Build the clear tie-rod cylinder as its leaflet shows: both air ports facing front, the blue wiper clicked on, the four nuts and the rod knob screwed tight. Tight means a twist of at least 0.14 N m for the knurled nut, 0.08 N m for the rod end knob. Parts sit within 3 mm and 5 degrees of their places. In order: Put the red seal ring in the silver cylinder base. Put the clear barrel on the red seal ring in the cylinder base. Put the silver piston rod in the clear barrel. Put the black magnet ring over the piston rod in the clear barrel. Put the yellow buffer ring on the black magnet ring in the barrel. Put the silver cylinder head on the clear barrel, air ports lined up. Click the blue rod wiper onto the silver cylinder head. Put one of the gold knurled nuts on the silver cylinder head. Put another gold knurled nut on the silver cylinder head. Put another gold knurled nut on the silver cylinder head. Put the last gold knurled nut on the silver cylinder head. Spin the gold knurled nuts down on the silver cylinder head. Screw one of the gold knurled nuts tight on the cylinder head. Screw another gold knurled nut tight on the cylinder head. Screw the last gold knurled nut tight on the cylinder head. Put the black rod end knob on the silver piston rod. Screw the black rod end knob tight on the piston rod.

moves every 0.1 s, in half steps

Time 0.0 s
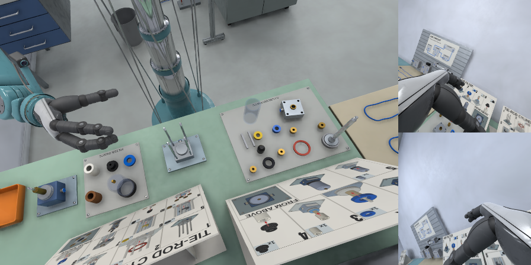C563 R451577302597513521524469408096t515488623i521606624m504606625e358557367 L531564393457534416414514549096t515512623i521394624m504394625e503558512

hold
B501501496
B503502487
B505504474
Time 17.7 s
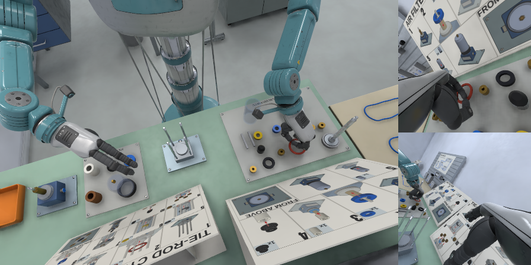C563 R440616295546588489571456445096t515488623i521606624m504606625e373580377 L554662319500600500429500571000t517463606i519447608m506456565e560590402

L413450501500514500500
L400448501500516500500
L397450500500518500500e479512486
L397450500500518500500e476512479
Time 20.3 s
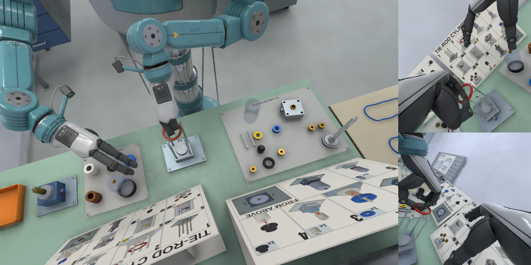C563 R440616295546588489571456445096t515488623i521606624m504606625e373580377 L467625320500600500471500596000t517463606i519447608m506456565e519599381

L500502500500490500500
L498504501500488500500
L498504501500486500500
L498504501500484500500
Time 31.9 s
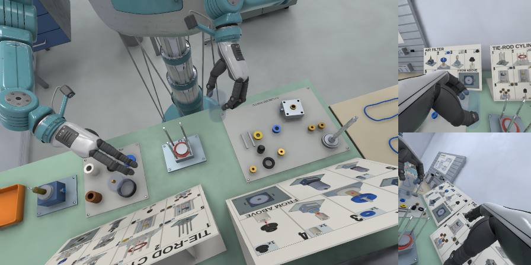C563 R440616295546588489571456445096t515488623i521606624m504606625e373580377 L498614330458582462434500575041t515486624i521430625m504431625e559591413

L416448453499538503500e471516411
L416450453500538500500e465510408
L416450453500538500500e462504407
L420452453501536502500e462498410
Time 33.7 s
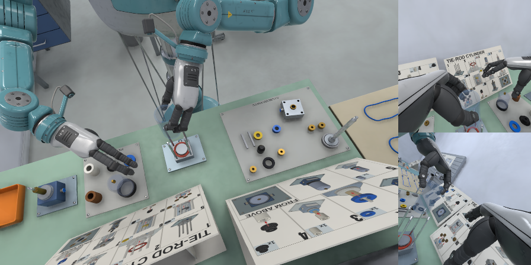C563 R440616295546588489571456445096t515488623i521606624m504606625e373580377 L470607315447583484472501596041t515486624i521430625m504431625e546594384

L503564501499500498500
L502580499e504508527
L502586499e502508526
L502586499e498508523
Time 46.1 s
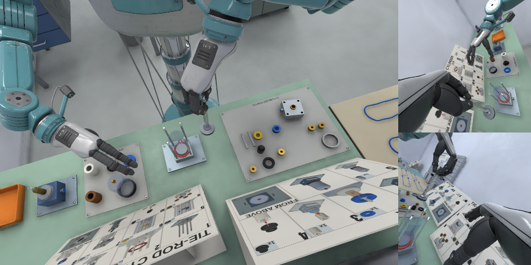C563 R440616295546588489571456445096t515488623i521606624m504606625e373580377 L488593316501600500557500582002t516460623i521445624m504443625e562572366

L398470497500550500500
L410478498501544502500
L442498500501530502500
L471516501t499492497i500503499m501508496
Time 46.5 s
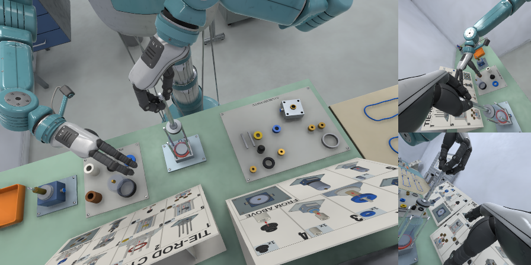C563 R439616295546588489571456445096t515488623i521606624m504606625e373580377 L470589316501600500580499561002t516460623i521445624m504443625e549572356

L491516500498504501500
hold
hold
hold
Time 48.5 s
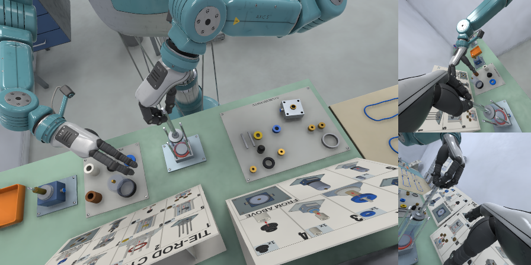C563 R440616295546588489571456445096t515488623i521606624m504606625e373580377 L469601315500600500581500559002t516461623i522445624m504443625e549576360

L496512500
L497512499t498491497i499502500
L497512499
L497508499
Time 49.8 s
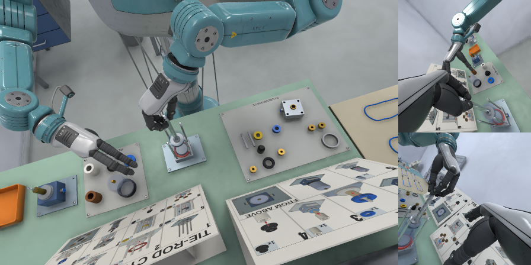C563 R440616295546588489571456445096t515488623i521606624m504606625e373580377 L468609315500600500581500559002t516461623i521445625m504443625e549579362

L501558502
L502554499
L500542500
L500530500
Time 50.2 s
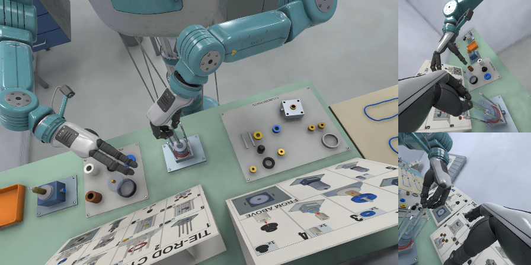C563 R440616295546588489571456445096t515488623i521606624m504606625e373580377 L469620315500600500581500559002t516461623i521445625m504443625e549582366

L500520500
L498514501
hold
L500502500
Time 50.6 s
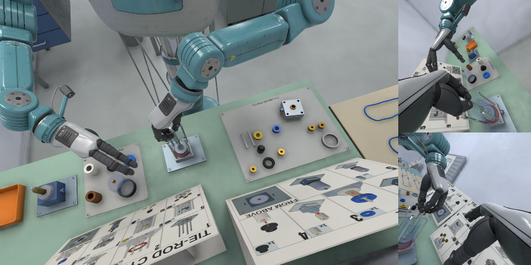C563 R440616295546588489571456445096t515488623i521606624m504606625e373580377 L468623315500600500581500559002t516461623i521445625m504443625e549583367

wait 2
Lt499496499i500501500m500504498
Lt500499500i500500501m500501500
Lt500501500i500499500m500499500
Lt500502500i500498500m500498500
Li500497499m500498499
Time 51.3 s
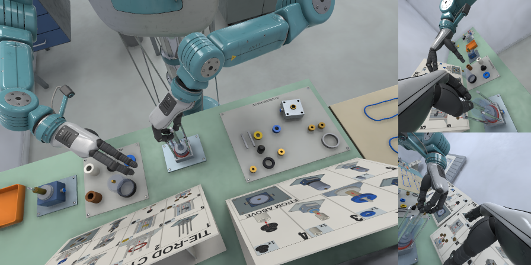C563 R440616295546588489571456445096t515488623i521606624m504606625e373580377 L468623315500600500581500559006t516463624i521444625m504441625e549583367

Lt500503500i500496500m500497500
Lt500510500i500491500m500492500
hold
Li500494500
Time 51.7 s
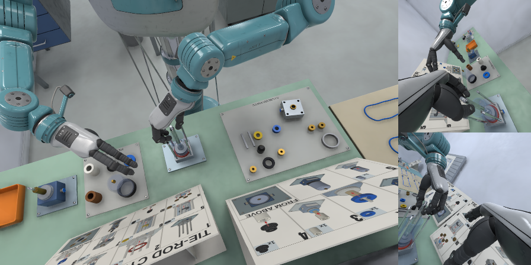C563 R440616295546588489571456445096t515488623i521606624m504606625e373580377 L468623315500600500581500559022t516471624i521435625m504433625e549583367

Lt499503500
Li500498500
hold
L500492500
L500480500
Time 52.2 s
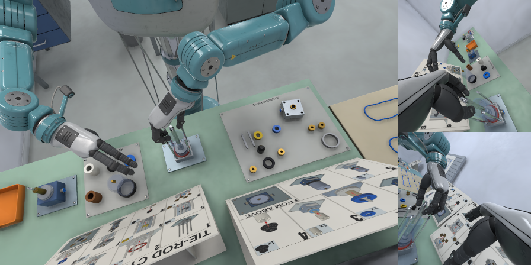C563 R440616295546588489571456445096t515488623i521606624m504606625e373580377 L469622315500600500581500559026t515473624i521433625m504432625e549583367

L500464500
L498450501
L500450500
L500462500
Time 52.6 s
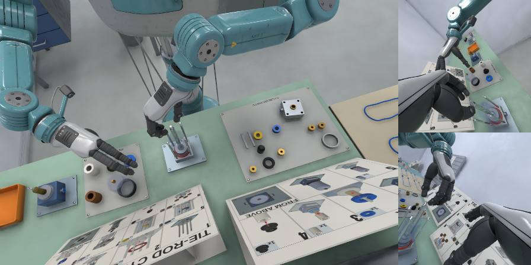C563 R440616295546588489571456445096t515488623i521606624m504606625e373580377 L469613315500600500581500559026t515473624i521433625m504432625e549580364

L500478500
hold
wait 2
Lt500502501i500498501m500501500
Lt500509502i499489503m500508496
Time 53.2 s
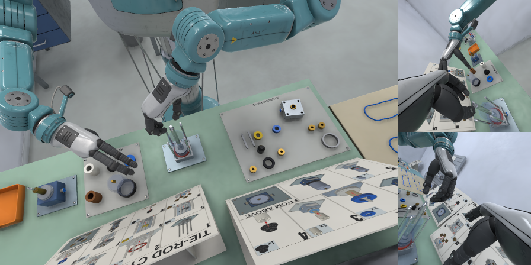C563 R440616295546588489571456445096t515488623i521606624m504606625e373580377 L468611315500600500581500559026t515474624i521432625m504432625e549580363

Lt500523502i497475502m501521477
Lt500530500i495469499m502522461
Lt500530497i495474496m501513458
Li498485496m501504476
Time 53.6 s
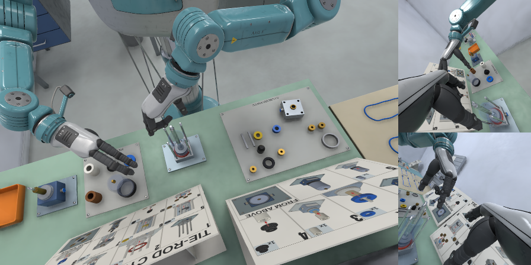C563 R440616295546588489571456445096t515488623i521606624m504606625e373580377 L468611315500600500581500559060t515503625i517400626m505456587e549580363

Li498494498m501502490
Lm500501495
Li499497499m500500496
L504504500500494500500t501495501i500508501
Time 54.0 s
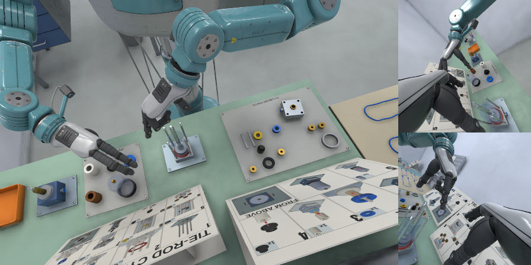C563 R440616295546588489571456445096t515488623i521606624m504606625e373580377 L468611315500600500581500559071t515512623i515395624m506457575e549580363

L514510497499486503500t500489501i500512501
L530520494499474507500t500487501i500511501
L547528490498460510500t500488499i500511494
L558536491498450510500t500489493i500513486
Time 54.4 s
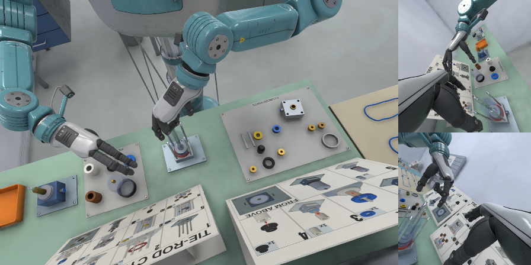C563 R440616295546588489571456445096t515488623i521606624m504606625e373580377 L474615314496600499569503573051t515499624i515409625m506457575e553582369

L561540492497446513500t501488485i501513483
L563540491497444513500t501490484i500503492
L565542492497442513500t500496491i501502495
L565542492497442513500i499500500
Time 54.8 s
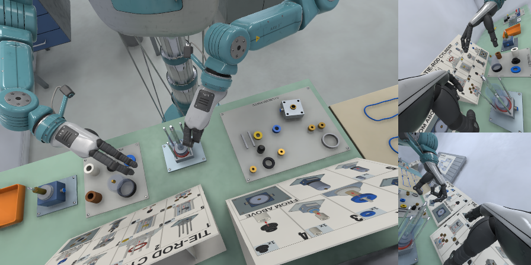C563 R440616295546588489571456445096t515488623i521606624m504606625e373580377 L487623312488599495534509594032t516486609i516420610m506457575e558586383

L564542493497444513500t499496500i500505498m500500498
L563542491496444511500t500498498i500501499m500500499
L560544490497442513500t500495499i500504499m500500499
L560544490499442512500t501489496i502509496m500500497
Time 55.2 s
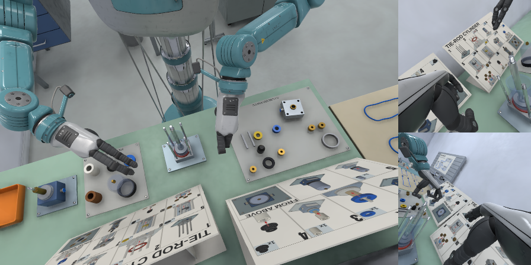C563 R440616295546588489571456445096t515488623i521606624m504606625e373580377 L500632310482598487493512599028t516483608i516424608m506457573e556592395

L563542491499442512500t500501499i500499499m500500501e470524542
L564540493496442511500e467522537
L564542493496442511500
L561542492499442512500
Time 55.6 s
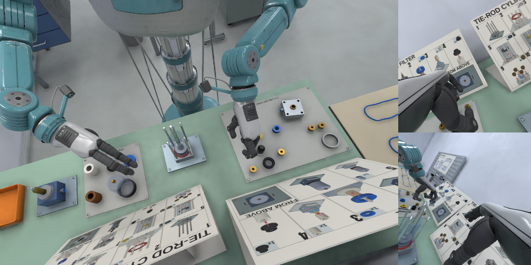C563 R440616295546588489571456445096t515488623i521606624m504606625e373580377 L513640308481596478453511587028t516483607i516423607m506457574e549597403

L560542490499442512500
L560540490497442513500
L561540492497442513500
L558538491499446512500
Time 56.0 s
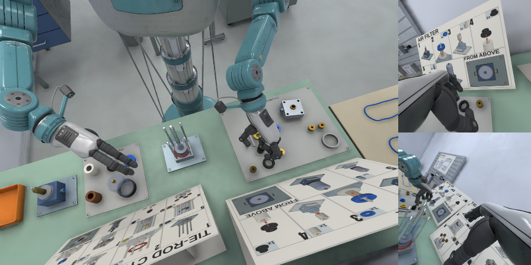C563 R440616295546588489571456445096t515488623i521606624m504606625e373580377 L526649306483593469420505560029t516484607i516423607m506457574e538601405

L554536491498450510500e464508482
L543528492499460507500
L529520495498472505500
L514512497499484503500
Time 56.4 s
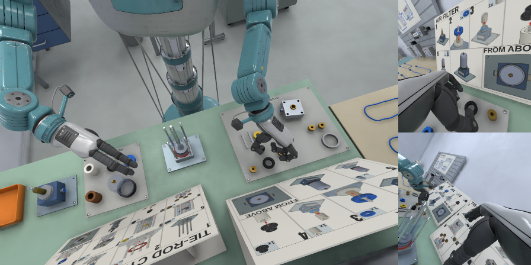C563 R440616295546588489571456445096t515488623i521606624m504606625e373580377 L535655304487592463406500535029t516484607i516423607m506457574e533602402

hold
hold
hold
hold
hold
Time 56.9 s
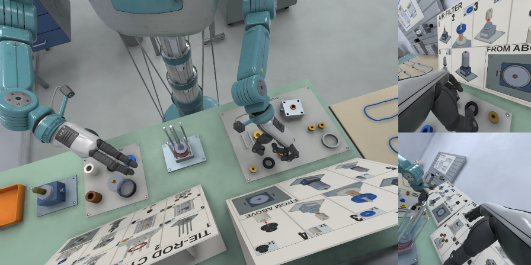C563 R440616295546588489571456445096t515488623i521606624m504606625e373580377 L536656304487592463405500532029t516484607i516423607m506457574e532602402

L502514499
L501530497
L499542498
L499544498
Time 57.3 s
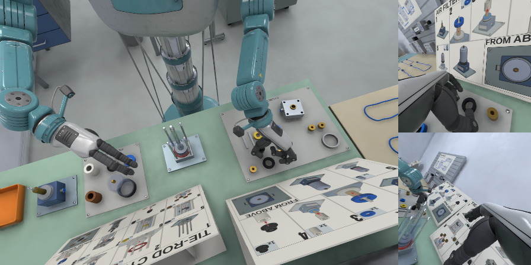C563 R440616295546588489571456445096t515488623i521606624m504606625e373580377 L536662304487592463405500532029t516484607i516423607m506457574e531602400

L500538500e501498488
L500526500e508498489
L500514500e508498494
hold
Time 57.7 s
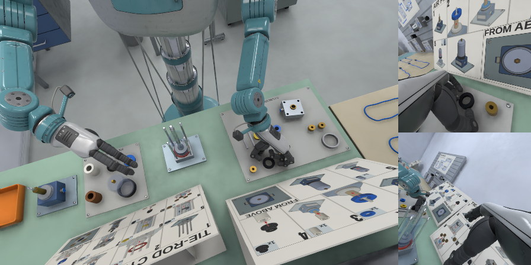C563 R440616295546588489571456445096t515488623i521606624m504606625e373580377 L536667304488592463405500532029t516484607i516423607m506457574e531602398

hold
hold
Lt501495500i501505501
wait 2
Lt500497500i500505500
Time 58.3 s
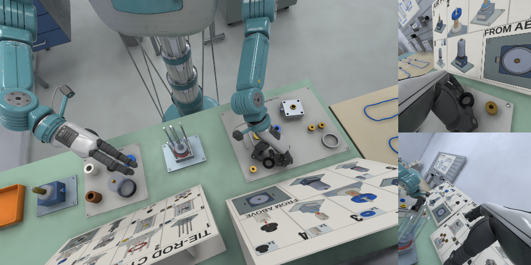C563 R440616295546588489571456445096t515488623i521606624m504606625e373580377 L536667304487592463405500532022t517479607i517427608m506457574e531602398

Li500505500
Lt500498500i500505500
Li501505500
Lt500500499i500501499
L501502502t500498498i500503498m500500498
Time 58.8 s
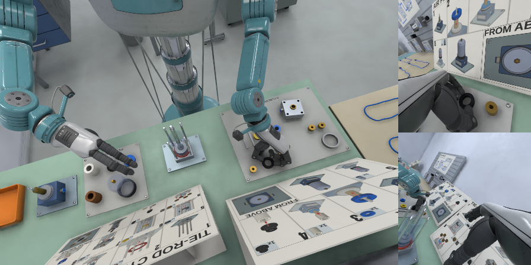C563 R440616295546588489571456445096t515488623i521606624m504606625e373580377 L536667304487592463405500532019t517478607i517432608m506457574e531602398

Lt500497498m500500497
L502504499t500496499i500504499m500500497
Lm500500497
L500502500t500498499i501504499m500500497
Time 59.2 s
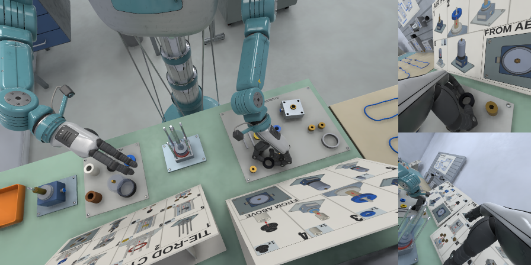C563 R439616295546588489571456445096t515488623i521606624m504606625e373580377 L536667304487592463405500532018t517477606i517432608m506456570e531602398

Lt500498499m500500497
Lt500497499i501505499m500500497
Lm500500497
Li500506498m500500497
Lm500500497
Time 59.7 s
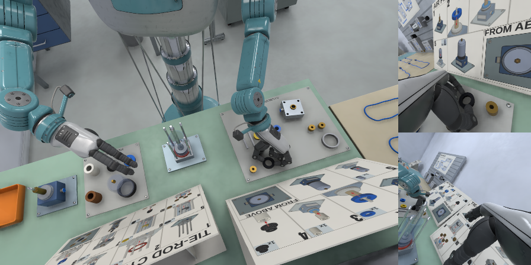C563 R440616295546588489571456445096t515488623i521606624m504606625e373580377 L536667304488592463405500532018t517477607i517432608m506456566e531602399

hold
Lm500499498
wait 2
L500490500
L496478502500502500500
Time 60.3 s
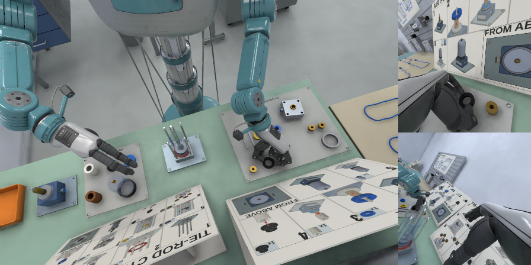C563 R440616295546588489571456445096t515488623i521606624m504606625e373580377 L536666304487592463405500532018t517477607i517432608m506455563e531602399

L481462503500508500500
L462450504500516500500t499499499i501503499m500500501
L439436508500524500500m500500502
L423428512500532500500m500501503
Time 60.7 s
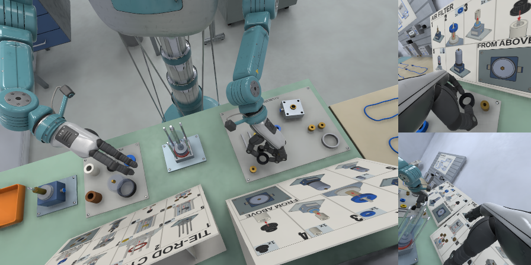C563 R440616295546588489571456445096t515488623i521606624m504606625e373580377 L528656305484592465409500542018t517477607i517432608m506455564e533602403

L417426513500536500500m500501503e513498513
L414428512500536500500e515496504
L415430513500536500500t499498499i500504499
L415430513501536502500m500499499
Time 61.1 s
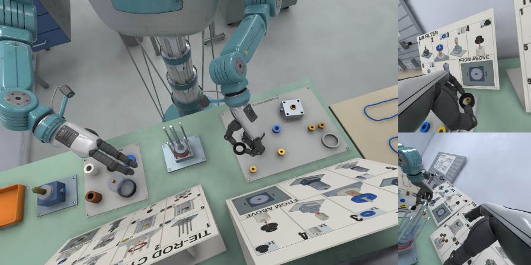C563 R440616295546588489571456445096t515488623i521606624m504606625e373580377 L510641308476592470423501564018t517477607i517432608m506456567e535602404

L415430513501536502500t500497498i501505498
L414428512500536500500i501506498m500499498
L412428513500538500500m500500497e494498465
L411430511501538502500e490498458
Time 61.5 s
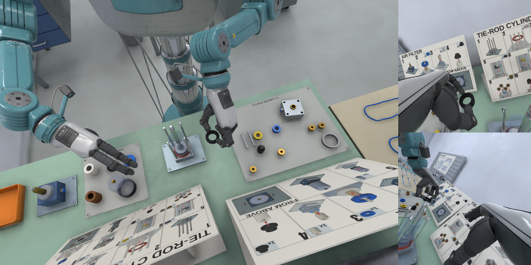C563 R440616295546588489571456445096t515488623i521606624m504606625e373580377 L492626311469592477442500581018t517476607i517431608m506455565e534602400

L411432513501536502500e482498455
L412436517501536502500
L419456516500534500500t499499499i500505498
L430478513500528500500i500504498m500500502
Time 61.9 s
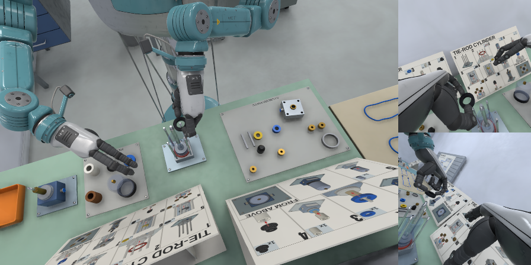C563 R440616295546588489571456445096t515488623i521606624m504606625e373580377 L474614314464592486465500594018t517476607i517431608m506456563e529601392

L458504505500518500500m500500503
L485518501m500500503
L500518500m500500502
L503508501501500502500
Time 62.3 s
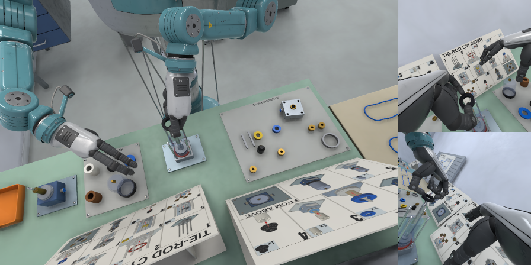C563 R440616295546588489571456445096t515488623i521606624m504606625e373580377 L469616315463592489472500596018t517477607i517432608m506456566e528601391

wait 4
Lt500499499m500500501
hold
hold
L500500500500504500500
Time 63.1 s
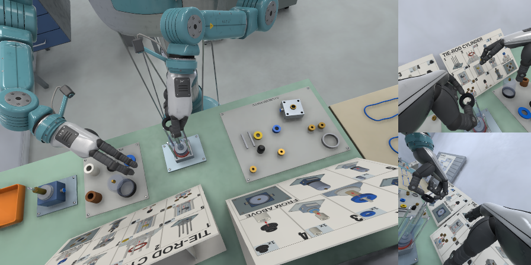C563 R440616295546588489571456445096t515488623i521606624m504606625e373580377 L469616315462592489472500596018t517477607i517432608m506456568e528601391

L499500498500508500500
L501500497500512500500
L501502497500512500500
L502502499500512500500
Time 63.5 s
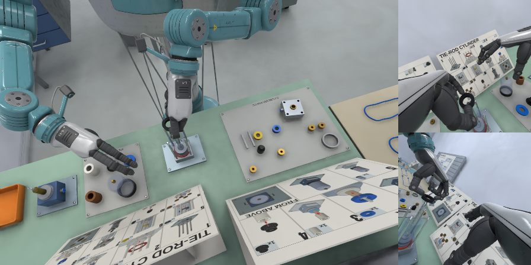C563 R440616295546588489571456445096t515488623i521606624m504606625e373580377 L469616315462592492479500598018t517477607i517432608m506456568e530601390

L500502500500512500500
L500504500500512500500
L500510500500512500500
L500526500
